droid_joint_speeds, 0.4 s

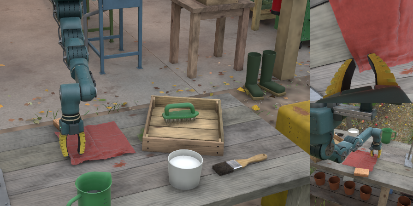R joints -81 49 23 20 -1 -85 -8, 157 580 22, 3 12 -99, -100 1 -3, 37. Torso joints 184. Base. Camera 496 2033 983, -37 -81 -45, -91 41 2

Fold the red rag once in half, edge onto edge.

[0.03, -0.87, 0.81, 0.64, 0.02, -0.70, -0.03, 0.59, 0.006, 0.000, 0.000, 0.000]
